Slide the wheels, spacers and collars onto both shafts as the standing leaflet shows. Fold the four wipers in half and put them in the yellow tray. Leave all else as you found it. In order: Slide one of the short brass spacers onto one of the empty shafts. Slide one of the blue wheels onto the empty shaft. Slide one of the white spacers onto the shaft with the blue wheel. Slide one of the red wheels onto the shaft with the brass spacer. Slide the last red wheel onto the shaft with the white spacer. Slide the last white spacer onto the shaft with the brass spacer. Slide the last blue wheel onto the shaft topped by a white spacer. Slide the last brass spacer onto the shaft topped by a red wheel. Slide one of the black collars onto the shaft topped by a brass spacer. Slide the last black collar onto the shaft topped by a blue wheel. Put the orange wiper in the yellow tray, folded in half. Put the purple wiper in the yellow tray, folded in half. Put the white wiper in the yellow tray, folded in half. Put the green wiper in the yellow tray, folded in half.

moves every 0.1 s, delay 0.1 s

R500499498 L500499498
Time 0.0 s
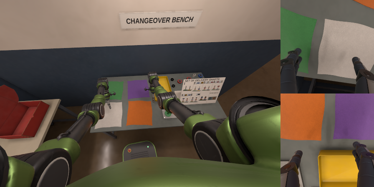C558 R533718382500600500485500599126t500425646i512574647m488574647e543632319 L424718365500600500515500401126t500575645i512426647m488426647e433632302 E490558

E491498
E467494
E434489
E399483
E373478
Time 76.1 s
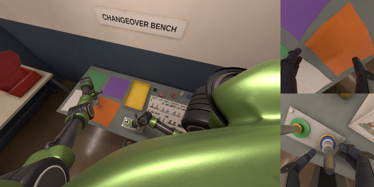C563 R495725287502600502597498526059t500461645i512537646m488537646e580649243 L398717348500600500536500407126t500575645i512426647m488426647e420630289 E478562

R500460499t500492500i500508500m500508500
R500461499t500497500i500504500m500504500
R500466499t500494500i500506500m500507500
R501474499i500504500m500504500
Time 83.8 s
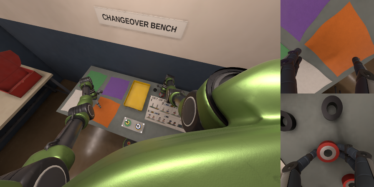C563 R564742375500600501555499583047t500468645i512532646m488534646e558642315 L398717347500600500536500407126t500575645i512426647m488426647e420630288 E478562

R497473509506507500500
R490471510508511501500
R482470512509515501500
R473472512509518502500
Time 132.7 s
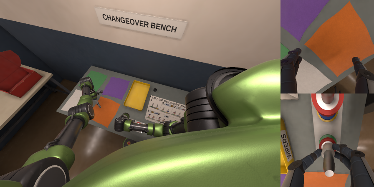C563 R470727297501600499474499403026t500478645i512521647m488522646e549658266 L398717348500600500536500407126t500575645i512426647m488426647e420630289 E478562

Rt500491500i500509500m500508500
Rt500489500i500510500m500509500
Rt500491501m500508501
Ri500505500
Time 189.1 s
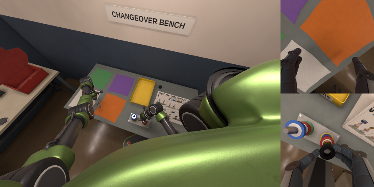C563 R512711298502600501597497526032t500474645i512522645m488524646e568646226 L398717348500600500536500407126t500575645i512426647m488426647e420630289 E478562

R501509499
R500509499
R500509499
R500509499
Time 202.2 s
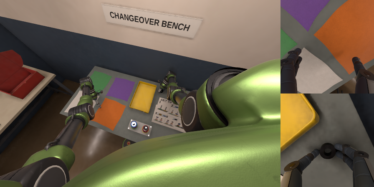C563 R564737383500600500577500564036t500473646i512526647m488526647e560639320 L398717347500600500536500407126t500575645i512426647m488426647e420631288 E478562

Rt500510497i500492498m500495498
Rt500513496i500490497m500492498
Rm500492498
Rt500513496i500489497m500491498
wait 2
R499495499i500489497
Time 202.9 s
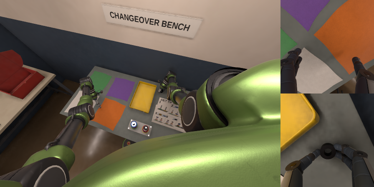C563 R564737383500600500577499564033t500475645i512525646m488525646e560639320 L398717347500600500536500407126t500575645i512426647m488426647e420631288 E478562

R499490500501499500500
R497483501503498500500
R496477501504498500500
R493470504504500500500
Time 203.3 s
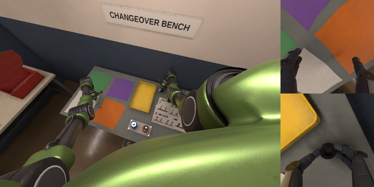C563 R563733383500600503576498565033t500475645i512525646m488525646e558642316 L398717347500600500536500407126t500575645i512426647m488426647e420631287 E478562

R491466507504503500500
R487462512504505500500
R483459515504506501500
R477458515504507501500
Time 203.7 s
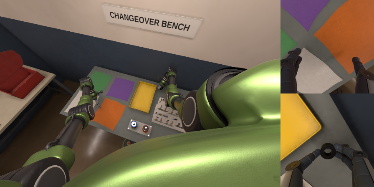C563 R559721388501600507578495562033t500475645i512525646m488525646e556645311 L398717347500600500536500407126t500575645i512426647m488426647e420631288 E478562

R472459512504508501500
R466464503503509501500
R461468494501509502500
R458472486500509503500
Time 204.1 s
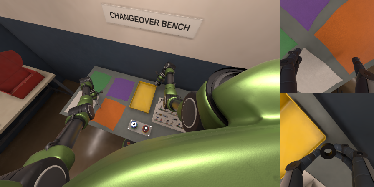C563 R549709390501599511584494554033t500475645i512525646m488525646e552647307 L398717347500600500536500407126t500575645i512426647m488426647e420631288 E478562

R457476481500509503500
R458480476500509503500
R459484472500509502500
R461489468499509502500
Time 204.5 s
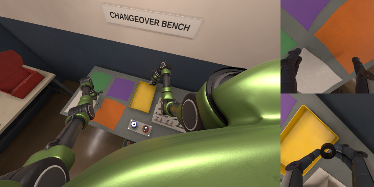C563 R535702384499599511590496544033t500475645i512525646m488525646e548651299 L398717347500600500536500407126t500575645i512426647m488426647e420631288 E478562

R463492464499508502500
R466495461499508501500
R468496458498507501500
R470497457498507501500
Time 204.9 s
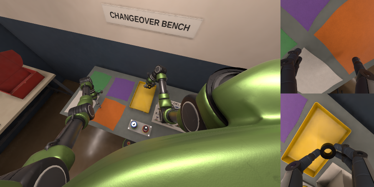C563 R522700372499600510593497536033t500475645i512525646m488525646e545655287 L398717347500600500536500407126t500575645i512426647m488426647e420631288 E478562

R472498456498506501500
R474498455498506501500
R475498454498506501500
R476498453498506501500
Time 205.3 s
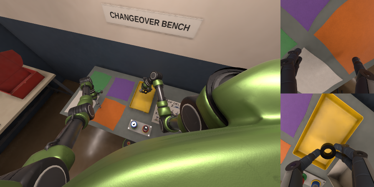C563 R513699357499600507596499529033t500475645i512525646m488525646e545657274 L398717347500600500536500407126t500575645i512426647m488426647e420630288 E478562

R477498453499506501500
R479498452498506501500
R480498452498506501500
R481498451
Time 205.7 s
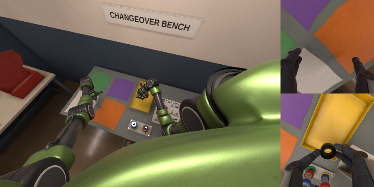C563 R505699342499600506598500522033t500475645i512525646m488525646e549657261 L398717348500600500536500407126t500575645i512426647m488426647e420630288 E478562

R482498451499501500500
R483498450498499500500
R484498450498498500500
R485498450498498500500
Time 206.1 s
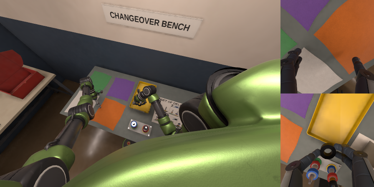C563 R498698326499600504598500521033t500475645i512525646m488525646e555656251 L398717348500600500536500407126t500575645i512426647m488426647e420630289 E478562

R485498450499497500500
R486498450499497500500
R486498450498497500500
R486499450
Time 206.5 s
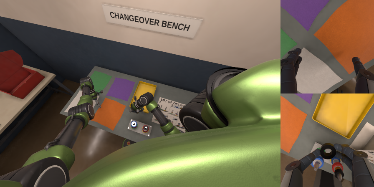C563 R493698309500600503597499524033t500475645i512525646m488525646e564654245 L398717348500600500536500407126t500575645i512426647m488426647e420630289 E478562

R486501451
R487504455499499501500
R489506462
R492507471
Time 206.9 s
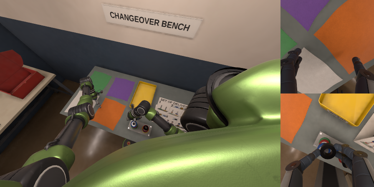C563 R488699294500600502597500526033t500475645i512525646m488525646e574651246 L398717348500600500536500407126t500575645i512426647m488426647e420630289 E478562

R494506479
R496504487
hold
hold
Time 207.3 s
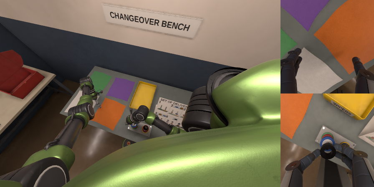C563 R486701289499600502597500526033t500475645i512525646m488525646e577651248 L398717348500600500536500407126t500575645i512426647m488426647e420630289 E478562

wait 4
R501500499
hold
hold
R501501500501500498500
R501503500502500497500
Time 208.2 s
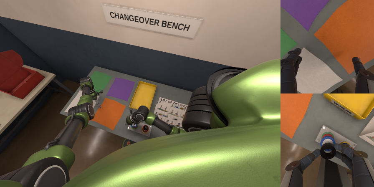C563 R486701289500600502597500526033t500475645i512525646m488525646e577651248 L398717348500600500536500407126t500575645i512426647m488426647e420630289 E478562

R500504500
R500505499
R500506498
R501507498
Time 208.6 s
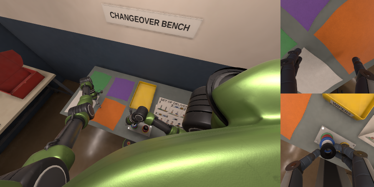C563 R486703289502600503597497526033t500475645i512525646m488525646e577651249 L398717348500600500536500407126t500575645i512426647m488426647e420630289 E478562

R501507499
R501507499
R501508499
R500510499
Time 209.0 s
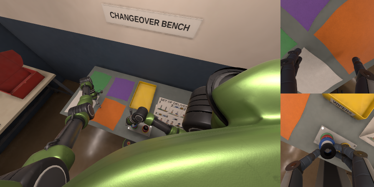C563 R486706289502600503597497526033t500475645i512525646m488525646e577651249 L398717348500600500536500407126t500575645i512426647m488426647e420630289 E478562

R500511499
R500513499
R501512499
R501510499t500511497i500488496m500490497
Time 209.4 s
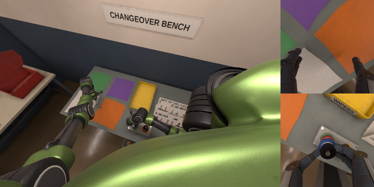C563 R486709289502600503597497526033t500475645i512525646m488525646e577651249 L398717348500600500536500407126t500575645i512426647m488426647e420630289 E478562

R501507499
R501505499
hold
hold
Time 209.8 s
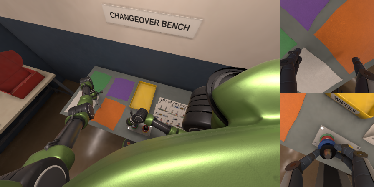C563 R486712289502600503597498526033t500475645i512524646m488525646e577651249 L398717348500600500536500407126t500575645i512426647m488426647e420630289 E478562

hold
R500501499
R500500499t500509498i500492498m500494499
Rt500503499i500497499m500498499
Rt500499500i500501500m500501500
Rt500498500i500502500m500502500
R501500499t500497500i500503500m500503500
Rt500496500i500504500m500504500
Rt500491500i500509500m500510500
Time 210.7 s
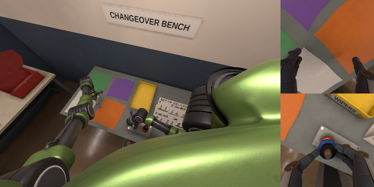C563 R486712289502600503597497526038t500472645i512527646m488527646e577651249 L398717348500600500536500407126t500575645i512426647m488426647e420630289 E478562

Rm500512500
Rm500507500
hold
R500499499t500498501m500500501
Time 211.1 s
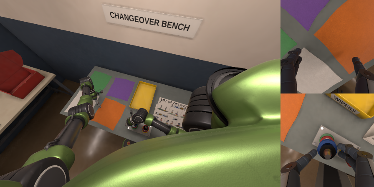C563 R486712289502600503597497526054t500464645i512535646m488536646e577651249 L398717348500600500536500407126t500575645i512426647m488426647e420630289 E478562

R500495499
R500489499t500498500i500502500m500501500
R500479499t500499500m500501500
R501472499t500499500i500502500
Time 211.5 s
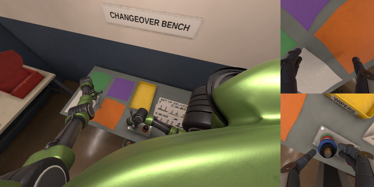C563 R486709289502600503597497526058t500462645i512537646m488537646e577651249 L398717348500600500536500407126t500575645i512426647m488426647e420630289 E478562

R500472499t500499500
R501477499
R500486499
hold
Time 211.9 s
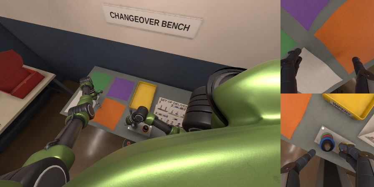C563 R486701289502600503597497526059t500461645i512537646m488538646e577651249 L398717348500600500536500407126t500575645i512426647m488426647e420630289 E478562

hold
hold
B501501499
B504506495
B509515488
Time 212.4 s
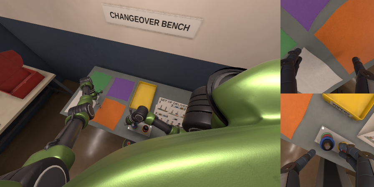C562 R486700289502600503597497526059t500461645i512537646m488538646e576651249 L398717348500600500536500407126t500575645i512426647m488426647e419630289 E478562

B516527479
R496500499500500499500 B523538471
B528547464
B532552459
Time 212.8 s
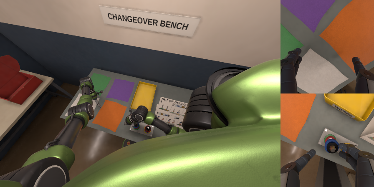C562 R485700289502600503597498526059t500461645i512537646m488538646e571651250 L396716348500600500536500407126t500575645i512426647m488426647e415630291 E478562

B535556455
B536556454
B534555456
B531550460
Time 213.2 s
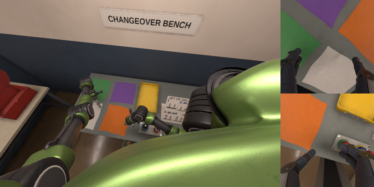C562 R487700289503600503597497526059t500461645i512537646m488538646e575651249 L398717348500600500536500407126t500575645i512426647m488426647e419630291 E478562

B527544464
B522536471
B516526480
B508514489
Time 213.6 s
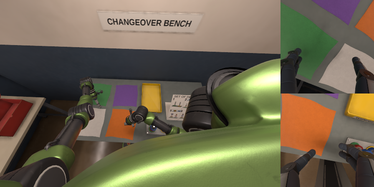C563 R487700288503600503597497526059t500461645i512537646m488538646e578651249 L399717348500600500536499407126t500575645i512426647m488426647e421630289 E478562

hold
hold
hold
hold
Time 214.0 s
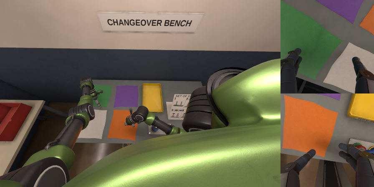C563 R487700288502600503597497526059t500461645i512537646m488538646e577651249 L398717348500600500536500407126t500575645i512426647m488426647e420631288 E478562

hold
hold
hold
hold
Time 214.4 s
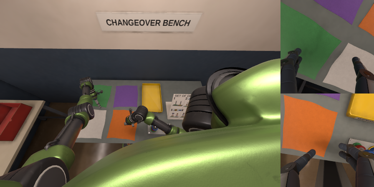C563 R486700289502600503597497526059t500461645i512537646m488538646e577651249 L398717348500600500536500407126t500575645i512426647m488426647e420630289 E478562

hold
hold
hold
hold
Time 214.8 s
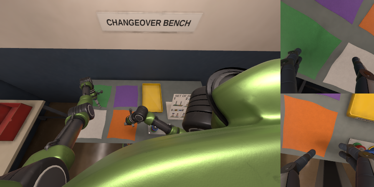C562 R486700289502600503597497526059t500461645i512537646m488538646e577651249 L398717348500600500536500407126t500575645i512426647m488426647e420630289 E478562

hold
hold
hold
hold
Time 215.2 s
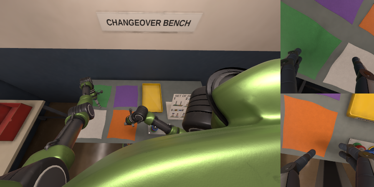C563 R486700289502600503597497526059t500461645i512537646m488538646e577651249 L398717348500600500536500407126t500575645i512426647m488426647e420630289 E478562

hold
R500500502 Lt500499500
R499500505500501500500 L500500499501500500500t500496501i500503501m500503501
R499500506 Lt500499500i500501500m500501500
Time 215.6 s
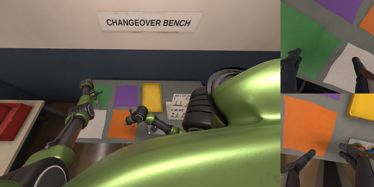C563 R486700289502600503597497525059t500461645i512537646m488538646e576651249 L398717348500600500536500407126t500574646i512426647m488426647e420630289 E478562

R500499503 Li500501500m500501500
hold
hold
hold
hold
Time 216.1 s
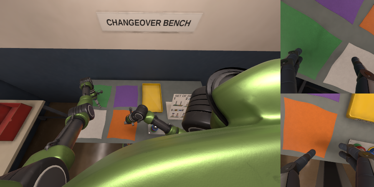C563 R486700290502600503597497525059t500461645i512537646m488538646e576651249 L398717348500600500536500407126t500574646i512427647m488427647e420631288 E478562

L501499499
R500500501 L499501503501500501500t500498501i500502501m500502501
R499500504 L496505509503500502500t500494502i500505501m500505501
R498500509500501500500 L494510515508499503500t500498501i500501501m500501501
R497500514500502501500 L493513517512498505500t500489503i500508502m500508502
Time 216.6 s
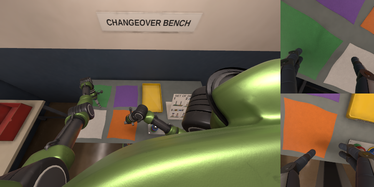C562 R486700291502600503597497525059t500461645i512537646m488538646e574652249 L397718350499600502536503407124t500571647i512430647m488430647e419628291 E478562

R496501517500503501500 L496509511515496505500t500500499i500501499m500501499
R496501517500503500500 L503500499515493504500t500499498i500502499m500502499
R496502516500503500500t500501500i500499500m500499500 L510492485514490503500t500502497i500500498m500500498
R496501516500503500500 L517488474514487502500t500499499i500502499m500502499
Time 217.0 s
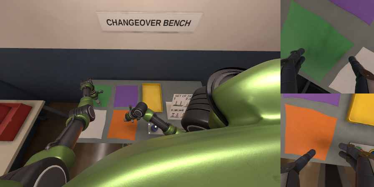C563 R485701297502600502598498522059t500461645i512537646m488538646e570653249 L396721353494598518540519410118t500568646i512433647m488433647e423639279 E478562

R496502517500503500500 L521488468514485501500t500496499i500504499m500504499
R495503518500503500500 L522492464512484497500t500495500i500504500m500504500
R494504519500503501500t500501500m500499500 L522495462508483494500i500505500m500505500
R493505519500503501500 L520499459506482492500t500495500i500505500m500505500
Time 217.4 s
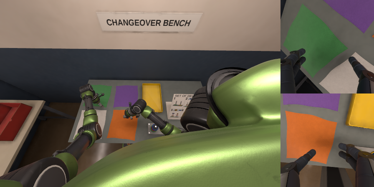C562 R483701304502600502598498518058t500462645i512537646m488537647e565655251 L402717344490595531555531422110t500564645i512437647m488437647e431651258 E478562

R492505519500503501500 L520501456504481491500t500495500i500510500m500510500
R492505518500504500500 L521501453504481491500t500495500i500505500m500505500
R492505517500504500500t500501500 L522501451504481491500t500491500i500508500m500508500
R492506515500504500500 L523501451505481491500t500495500
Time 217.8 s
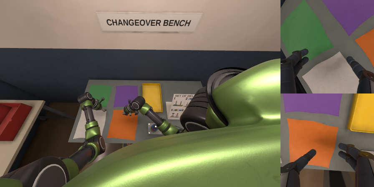C563 R481703310501600501599499514057t500462645i512537646m488536647e560656254 L409717329492594534573529438097t500558645i512445647m488445647e438656240 E478562

R491507515500504501500m500499500 L525501452504482491500t500491500i500505500m500505500
R490509514499505501500i500499500 L526501454501484493500t500495500i500505500m500505500
R488510513499505501500 L529502455497486494500t500495500i500505500m500505500
R487511511499505501500t500504499i500497500m500497499 L530502457493488496500t500495500i500505500m500505500
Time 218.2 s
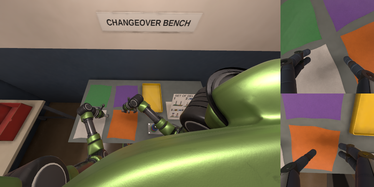C562 R478706315501600501599499510056t500463646i512537646m488536647e557657257 L415718315494593536586523454084t500550645i512450647m488450647e444658227 E478562

R486512508500505501500t500501500i500500501m500499500 L531502458491489496500t500495500i500505500m500505500
R486513504500506500500i500499500 L533502458491490496500t500495500i500505500m500505500
R486513501500506500500 L534503459491490496500t500492500i500506500m500506500
R486513499501506500500 L535503459491490496500t500482498i500514499m500514499
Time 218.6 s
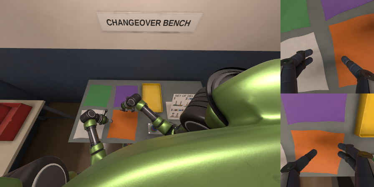C562 R472710318500600500600500503054t500464645i512536647m488535646e553657261 L427719299494597525593515466071t500545645i512456647m488456646e451656211 E478562

R487514498501505500500 L536503461491490496500t500498500i500502500m500502500
R486515498501505501500 L537504461491490496500t500491499i500508500m500508500
R486514498500504501500 L538504462491490496500t500504501i500499501m500499501
R486515498500504501500 L539504463492490496500
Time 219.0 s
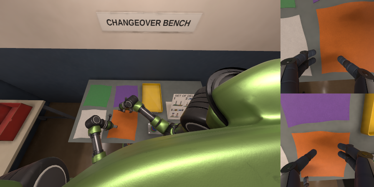C562 R468715318500600500600500497054t500464645i512535646m488535647e552657263 L437720287495599515596509475056t500536645i512463646m488463646e453654202 E478562

R487514499500504500500 L538504465492491496500t500503500i500499500m500499500
R488513498500503500500 L535504469493492496500t500501500i500501500m500501500
R490510499500503500500 L530503474494493497500t500498500
R492508499 L523502480495495498500t500495499i500504499m500504499
